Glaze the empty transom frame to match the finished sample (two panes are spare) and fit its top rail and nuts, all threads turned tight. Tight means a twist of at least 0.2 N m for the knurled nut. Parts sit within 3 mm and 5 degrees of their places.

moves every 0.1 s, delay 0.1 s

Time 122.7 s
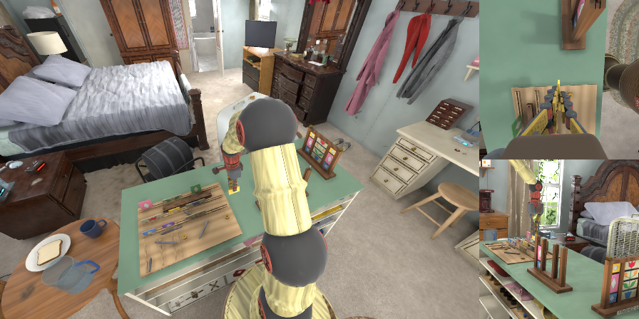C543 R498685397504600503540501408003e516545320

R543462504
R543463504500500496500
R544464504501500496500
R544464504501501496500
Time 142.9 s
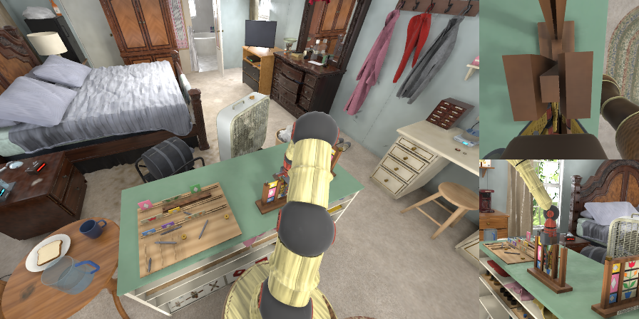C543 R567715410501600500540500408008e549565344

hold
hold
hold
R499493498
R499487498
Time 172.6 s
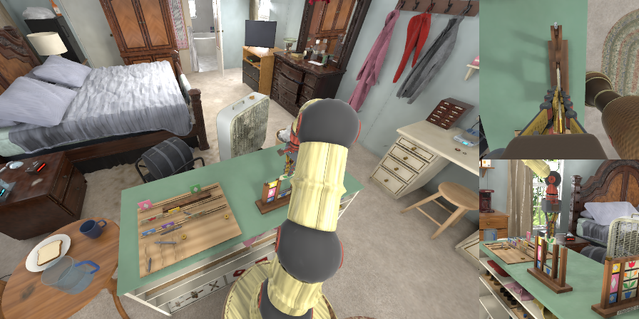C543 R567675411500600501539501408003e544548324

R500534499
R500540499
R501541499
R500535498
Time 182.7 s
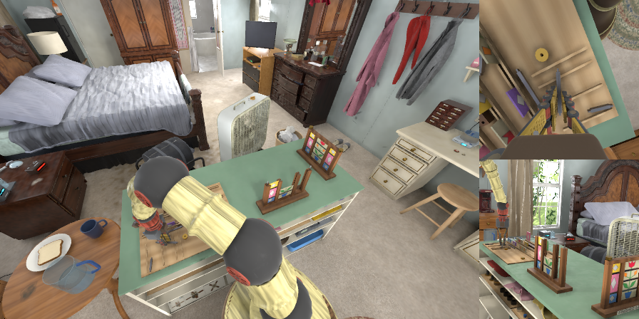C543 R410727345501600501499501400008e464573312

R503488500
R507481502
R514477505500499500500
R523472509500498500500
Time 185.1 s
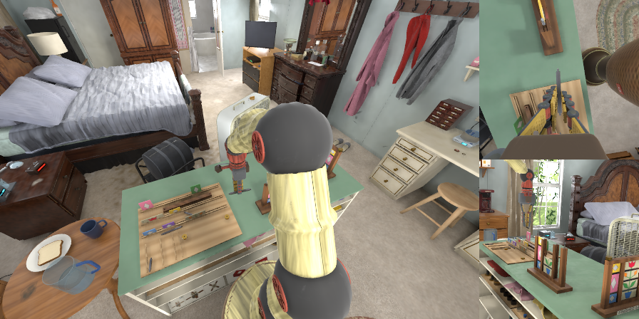C543 R504672385504600502524501403008e521539303

R549482520500497498500
R549485521501496498500
R550489521501496498500
R551493521501496498500
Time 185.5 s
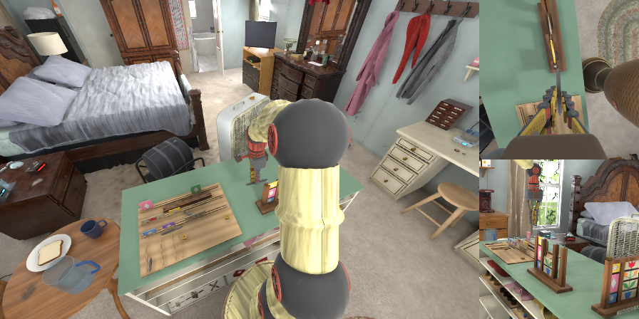C543 R525665393505600502529501404008e527538304

R551497521500496498500
R551501521500496498500
R550504521501496498500
R548508520501496498500
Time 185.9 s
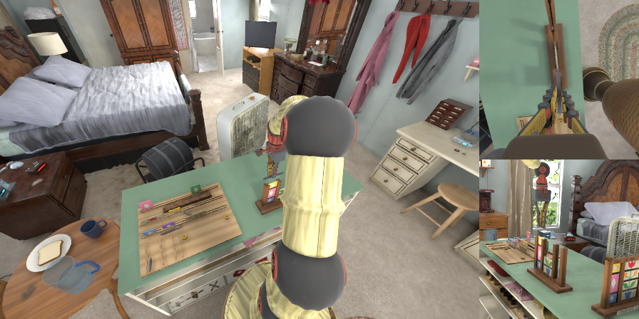C543 R546665402506600502534500406008e533540310

R544511518501497498500
R536513514501498498500
R528513511501498498500
R518511507501498499500
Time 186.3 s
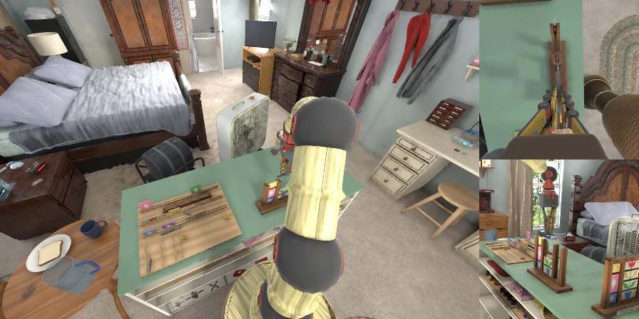C543 R563670409508600503538500408008e539544319

R510508503
hold
R501499499
hold
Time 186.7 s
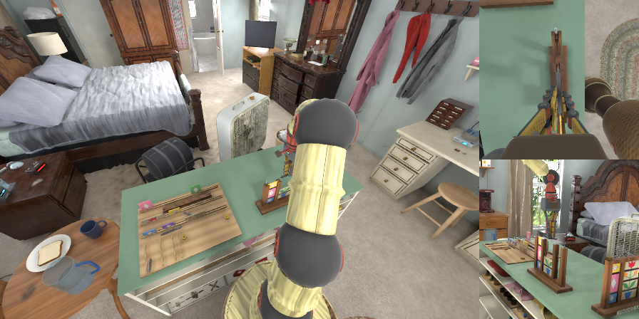C543 R567673411508600503539500408008e541547322

R500499499
hold
hold
R499498498
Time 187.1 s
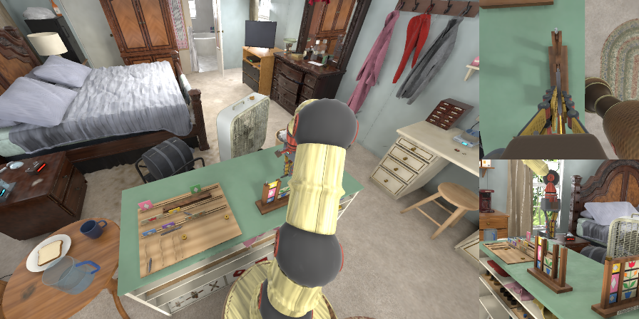C543 R567673411508600503539500408008e542547322

R499498497
hold
hold
hold
hold
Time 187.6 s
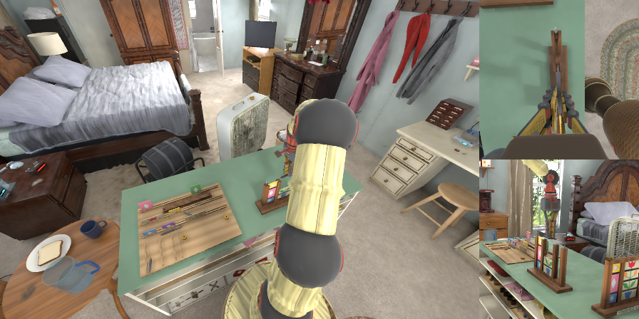C543 R567673411508600503539500408008e542547322

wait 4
R499498498
hold
hold
R500498498
hold
R500499498
R500503498
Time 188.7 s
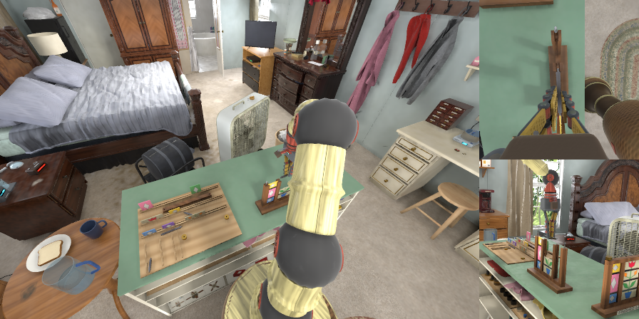C543 R567673411508600503539500408008e541547322

R500508498
R500509499501499500500
R500506499
R499502498
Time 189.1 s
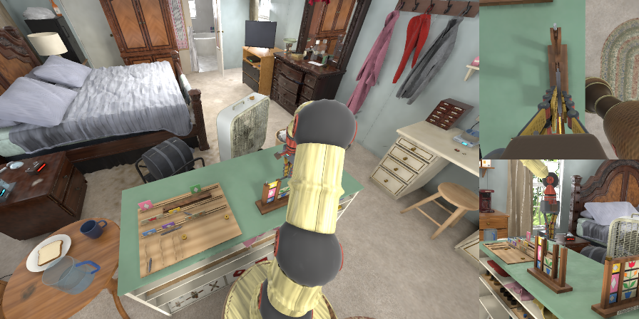C543 R567677411508600504540500408008e542548323

R498500497
R499500498499500502500
R500501499498500504500
R501503499498500505500
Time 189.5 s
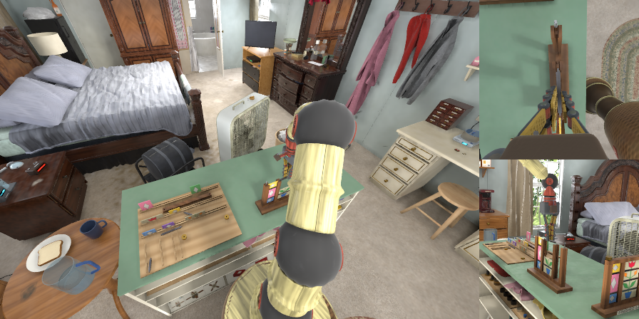C543 R567678411507600504540500408008e542548324

R501504499498500504500
R500509499499500503500
R500515499
R500525498
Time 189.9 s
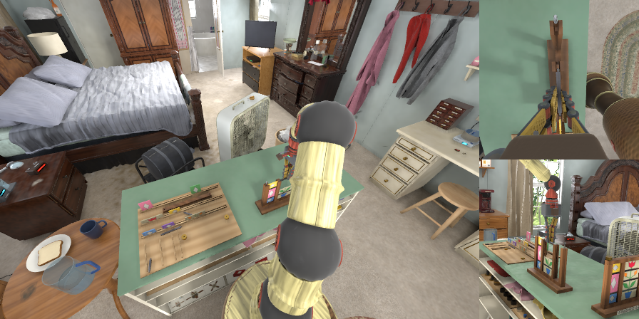C543 R567681411501600501540500408008e544550327

R501532499
R501533498
R500527499
R500519499
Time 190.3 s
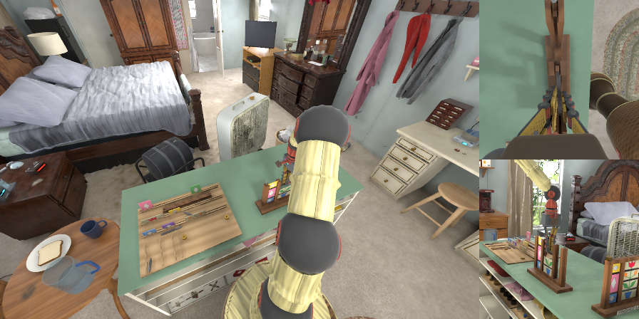C543 R567694411501600500540500408008e546556333

R500514498
R500507498
hold
hold
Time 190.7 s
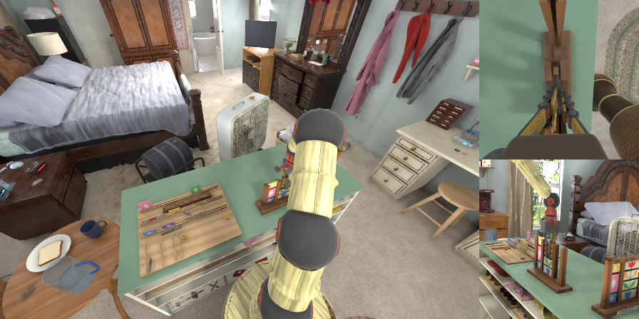C543 R567701411501600501540500408008e547559336

hold
hold
R500498499500500500516
hold
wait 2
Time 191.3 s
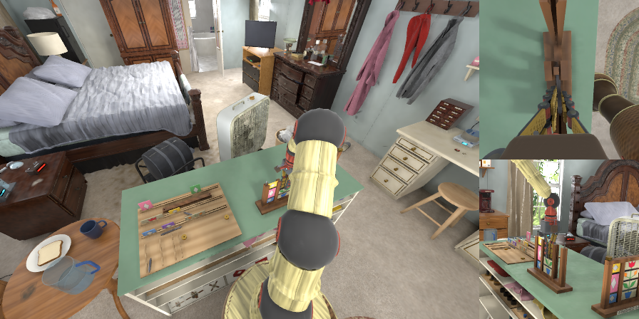C543 R567701411501600501540500408008e547559336

hold
hold
hold
hold
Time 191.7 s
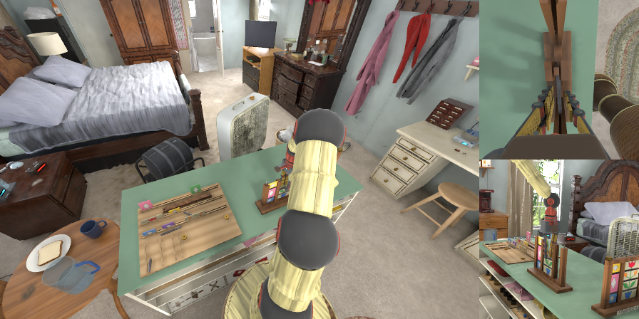C543 R567701411501600501540500408024e547559336

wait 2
R500493498
R500486498
R500475499
R499465498
R499454498
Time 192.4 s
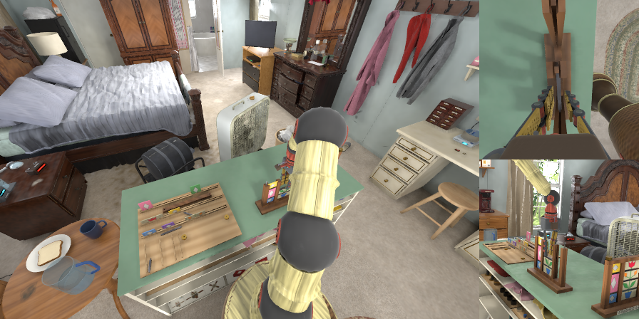C543 R567696411501600501540500408024e546556333

R500447498
R500442498
R500441498
R500440499
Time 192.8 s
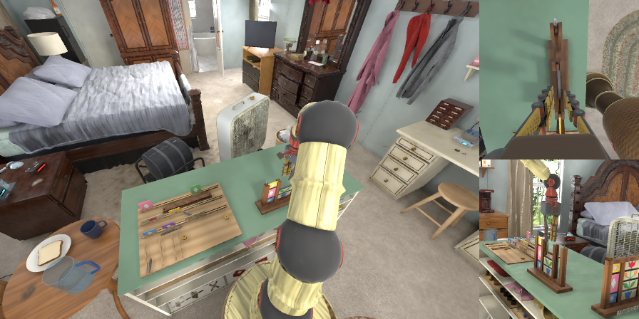C543 R567675411501600501540501408024e544548324

R499442499
R497447498
R493454497
R485468495
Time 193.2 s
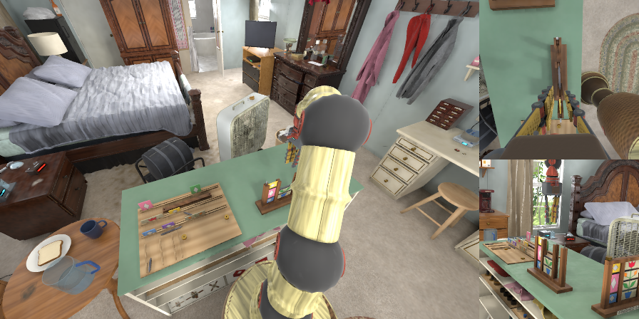C543 R567651411501600501540501408024e541541315

R476484492
R465502490
R458515489
R454524487
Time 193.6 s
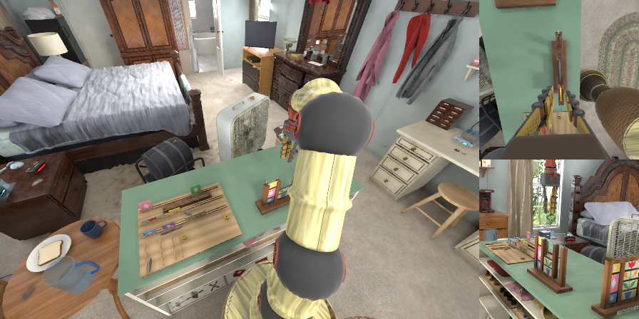C543 R557644409501600501540500408024e537539310

R453528486
R453528486
R453529486
R453529487
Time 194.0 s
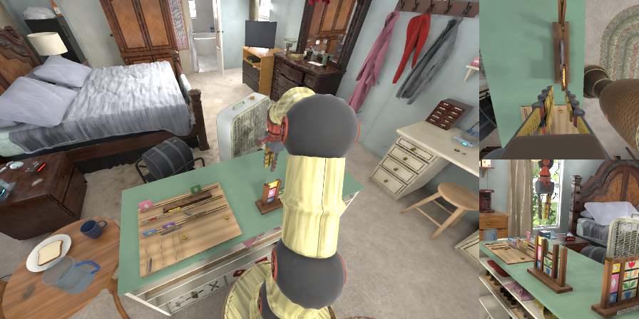C543 R537656404502600501540500408024e532539309

R453529487
R452528487
R452528486
R453528487
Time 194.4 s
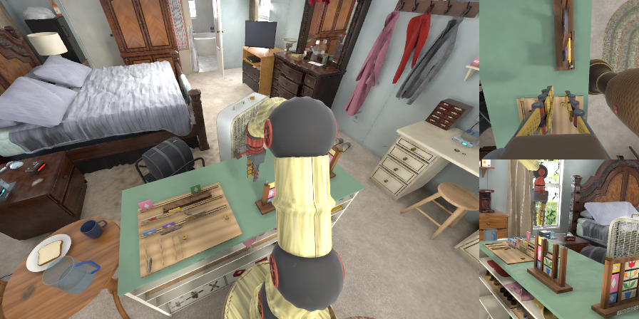C543 R517669399502600501540500408024e525541311

R453529487
R453529487
R452528487
R452528487
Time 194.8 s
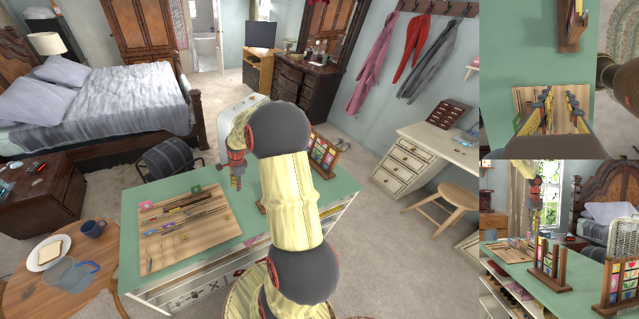C543 R497682394502600501540500408024e518545316

R453529487
R453529487
R453528488
R453528488
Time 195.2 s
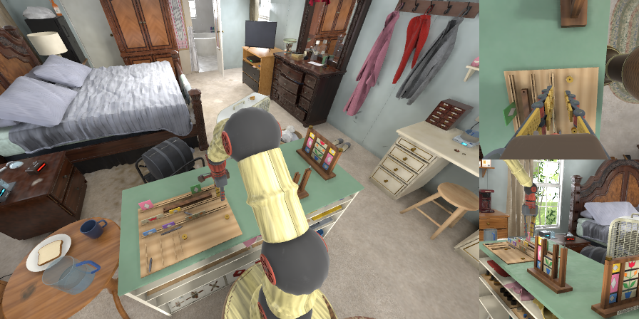C543 R477694389501600501540500408024e507550321

R453529488
R453529489
R455527489
R462523490
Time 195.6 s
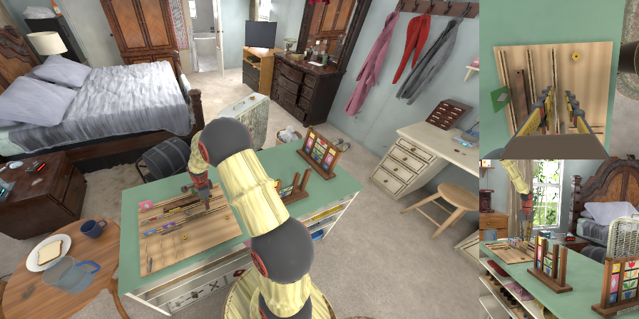C543 R456707384501600501540500408024e494559325

R469518492
R479512495
R488507497
R495503499
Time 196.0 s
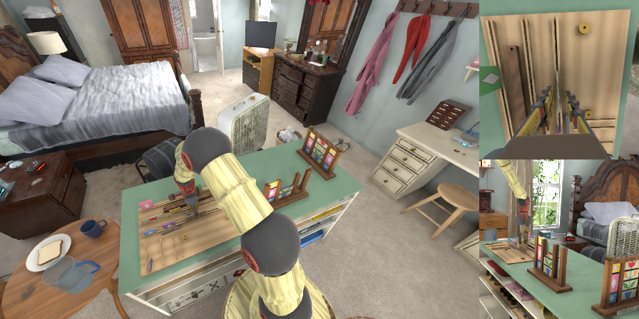C543 R443716381501600501540500408024e485565327

hold
hold
hold
hold
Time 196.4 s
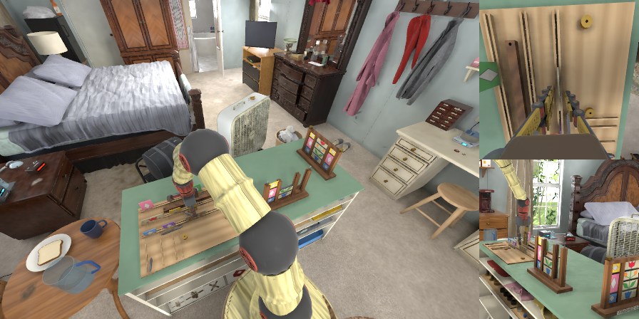C543 R441717380500600501540501408024e484566327

hold
R503498501
R503498502
hold
hold
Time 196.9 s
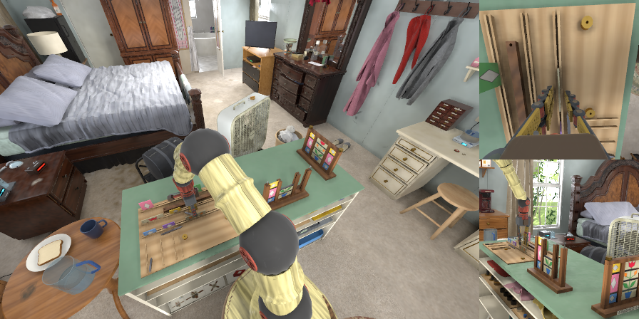C543 R441717381500600501540501408024e484566328

hold
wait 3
R501505499
R501512499
R501515499
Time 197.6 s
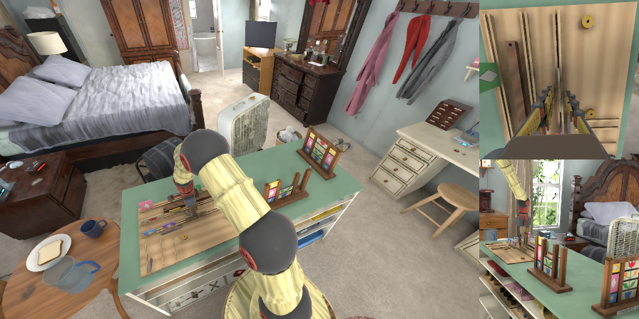C543 R441719381500600501540501408024e484567328

R501513500
R502507499
hold
R501497500
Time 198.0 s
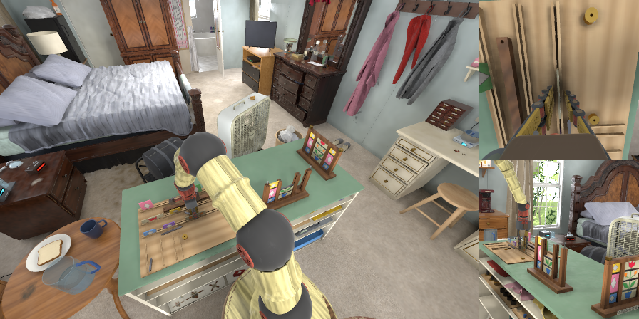C543 R442724380500600501540501408024e482570330

R501498500500500500476
R501499500
hold
hold
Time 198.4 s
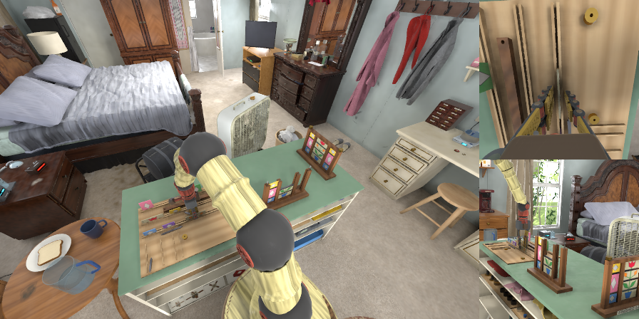C543 R441724381500600501540501408024e482570330

hold
hold
hold
hold
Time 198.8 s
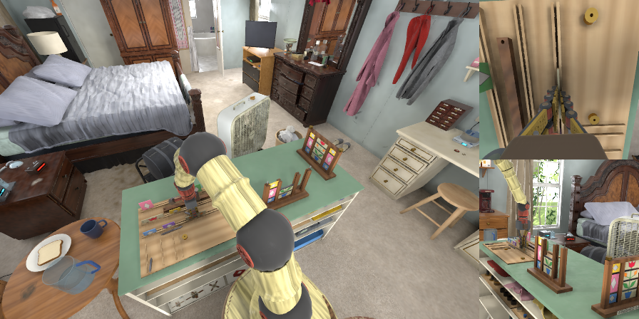C543 R441724381500600501540501408004e482570330

hold
hold
R501493500
R501487500
R503478500
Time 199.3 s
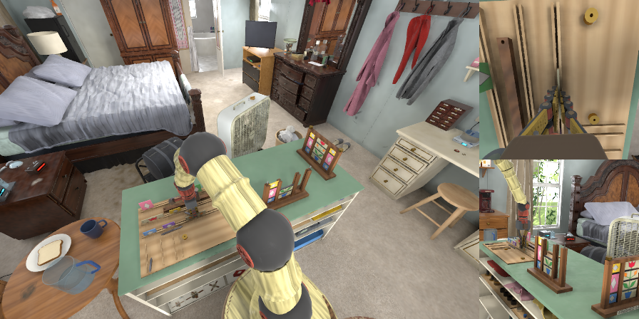C543 R441723380500600501540501408003e482570330

R506471500
R513465502
R521462504
R532464507
